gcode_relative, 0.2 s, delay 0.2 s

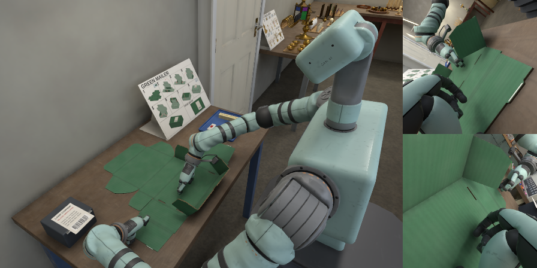R 478 14 1, 14 1 -99, -3 100 1, 31, tips 13 10 91, 13 69 91, 5 37 62. L 484 265 13, 18 -26 -95, 2 97 -26, 31, tips 13 -9 91, 13 -69 91, 6 -37 63. Base. Camera 20 599 804, 44 -68 -58, -84 -55 0

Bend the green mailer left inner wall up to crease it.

T1 G91 G1 X0.0 Y0.0 Z0.0 A0.0 B0.0 C0.0 S32.4
T1 M100 (thumb) 0.9 -0.3 -0.1
T1 M100 (index) 0.9 0.5 -1.1
T2 G91 G1 X0.0 Y-7.3 Z-1.0 A0.0 B0.0 C0.0 S31.5
